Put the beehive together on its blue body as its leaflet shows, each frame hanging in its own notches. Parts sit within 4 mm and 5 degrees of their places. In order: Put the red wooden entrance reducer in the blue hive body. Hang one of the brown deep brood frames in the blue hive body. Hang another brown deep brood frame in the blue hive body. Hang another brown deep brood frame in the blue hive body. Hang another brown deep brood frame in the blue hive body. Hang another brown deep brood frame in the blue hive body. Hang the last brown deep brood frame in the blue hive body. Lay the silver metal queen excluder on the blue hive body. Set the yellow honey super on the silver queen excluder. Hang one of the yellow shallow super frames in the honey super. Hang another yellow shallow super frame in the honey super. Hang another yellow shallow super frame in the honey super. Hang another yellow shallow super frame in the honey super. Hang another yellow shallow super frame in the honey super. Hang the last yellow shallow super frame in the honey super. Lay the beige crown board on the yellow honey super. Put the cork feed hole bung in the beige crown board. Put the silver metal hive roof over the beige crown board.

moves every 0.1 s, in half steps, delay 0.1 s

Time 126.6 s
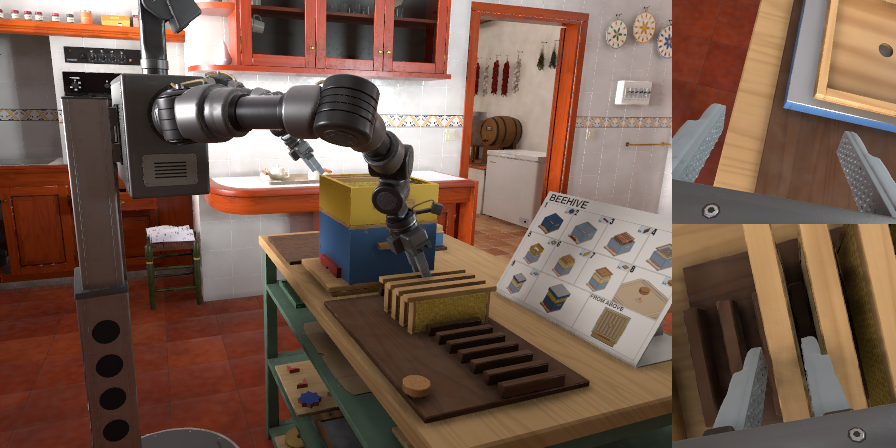C513 R551591522539591515534500406021e503497462 L484553698558579520534498406086e391479712

hold
R499490498
R499468498
R498436501
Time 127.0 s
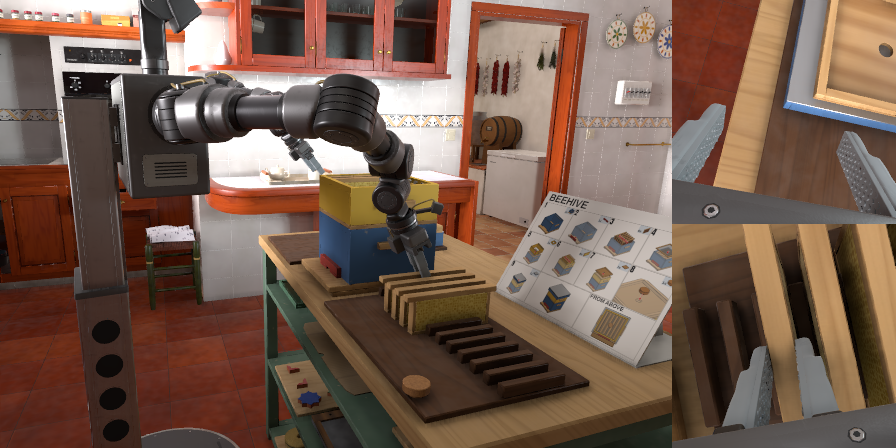C513 R551589522539591515534500406019e503496461 L484553698558579520534499406086e391479712

R497404503e490448491
R496386511
R494378520
R491378530
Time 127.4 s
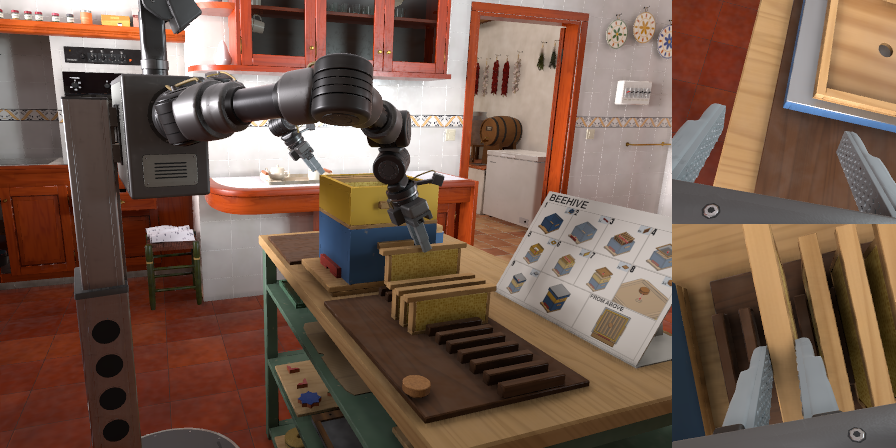C513 R551572523539591515534501406019e501489460 L484553698558579520534499406086e391479712

R489380535
R488380538
R487380539e498428534
R487380541e491414539
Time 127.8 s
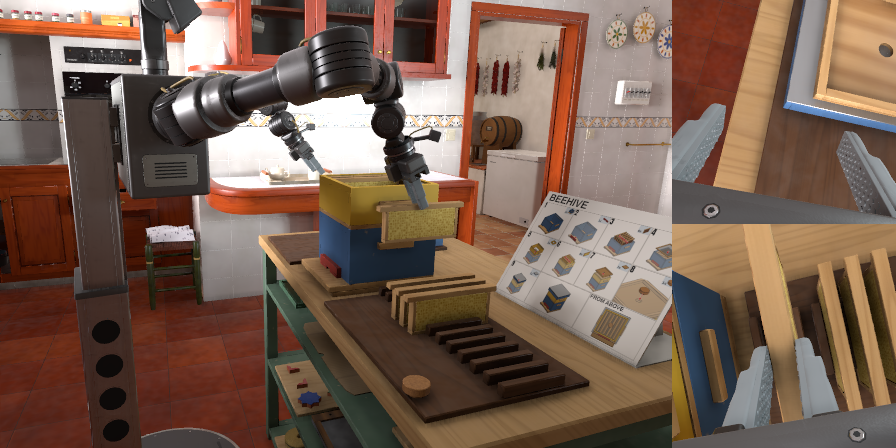C513 R549548530539591515534501406019e501478463 L484553698558579520534499406086e391479712

R486380541e484404542
R482390549e479402551
R476402565e482410563
R470428585e493430578
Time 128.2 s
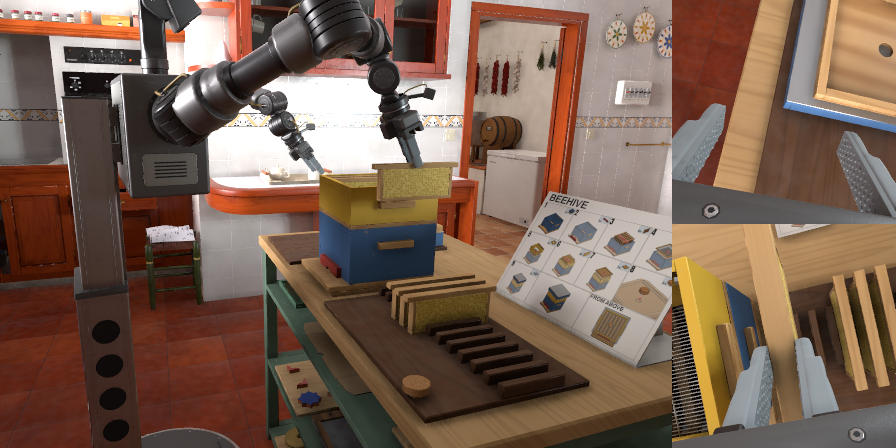C513 R545524540539591515534501406019e497456474 L484553698558579520534499406086e391479712

R462460602e503450591
R458488613e503456601
R456500618500498500500e498456608
R455504616e495464612
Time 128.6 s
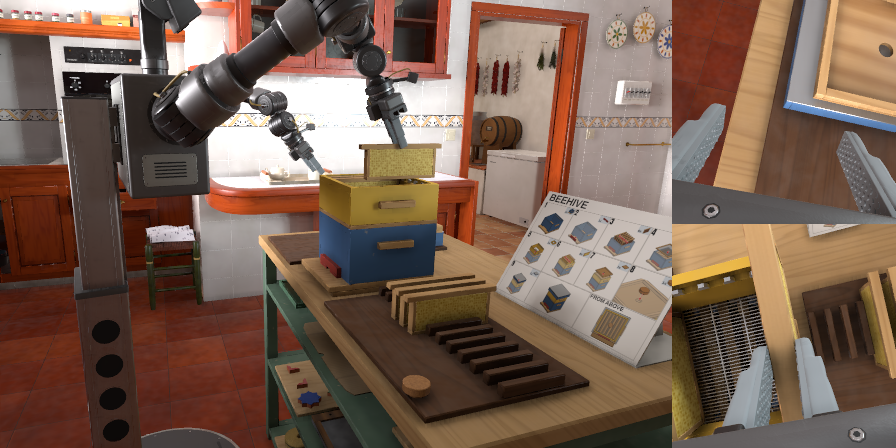C513 R538519561539591514534500406019e497446493 L484553698558579520534499406086e391479712

R453504617e496476614
R456504609
R461502598
R469504577
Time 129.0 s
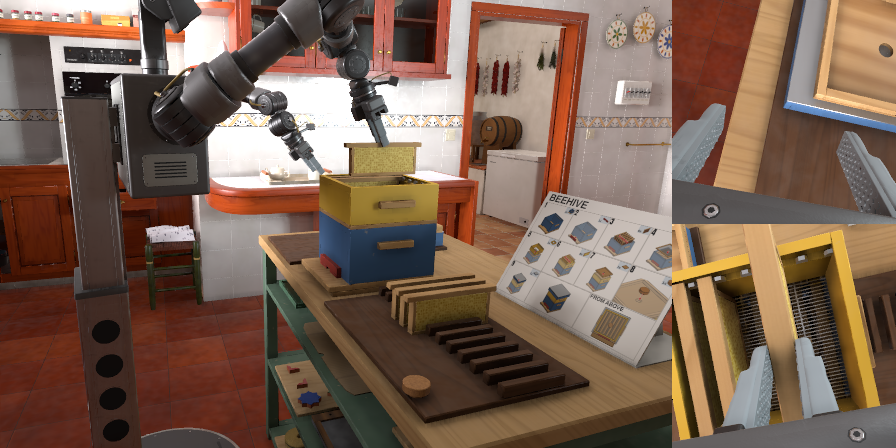C513 R530520581539591514534500406019e496443509 L483553698558579520534498406086e391479712

R479502555
R486500532
hold
hold
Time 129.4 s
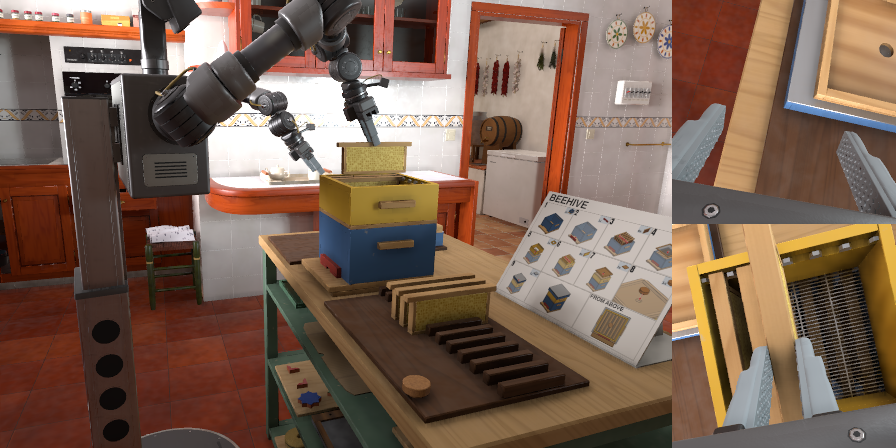C513 R526520591539591515534500406019e495442522 L484553698558579520534498406086e391479712

hold
hold
R500516500
R501534502499502498500
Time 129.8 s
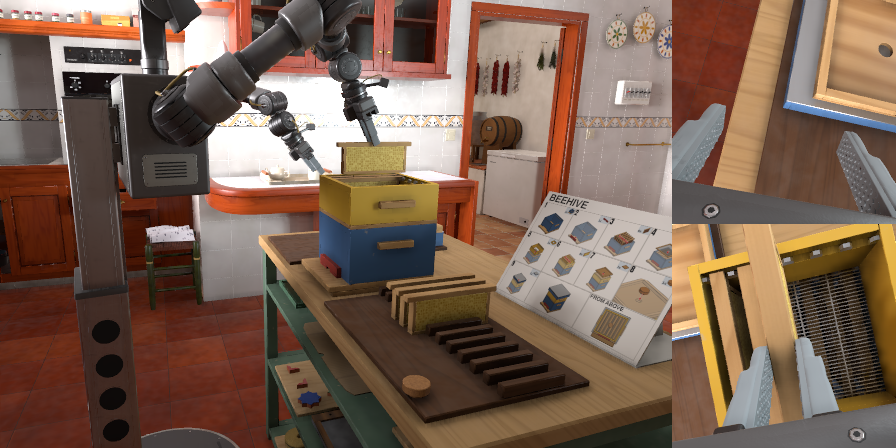C513 R526520591539591515534500406019e495443522 L484553698558579520534499406086e391479712

R500560500
R500574500e521534517
R500580500e523538516
R500570500e520536515
